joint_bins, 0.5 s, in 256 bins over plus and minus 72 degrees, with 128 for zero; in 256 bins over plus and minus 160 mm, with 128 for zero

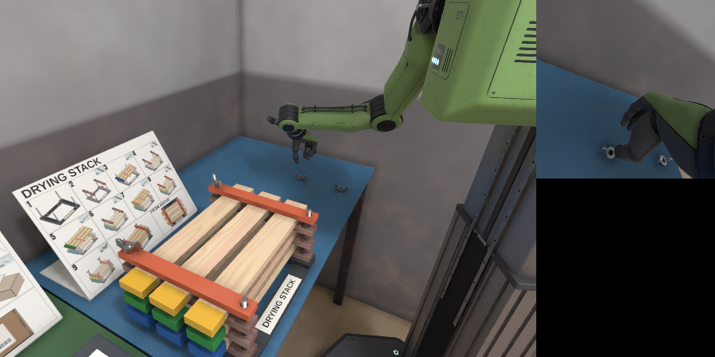R joints 0 34 87 -110 127, 324 -491 89, 2 -9 -100, -67 -74 6, 34, tips 15 22 124, 24 71 125, 6 72 125, -10 40 66. Torso joints 853. Base. Camera 375 583 609, 6 -87 -50, -100 -8 3

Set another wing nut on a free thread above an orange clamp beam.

136 121 100 144 127 92 128 128 128 128 128 128 128 128 128 128 128 128 128 128 128 128
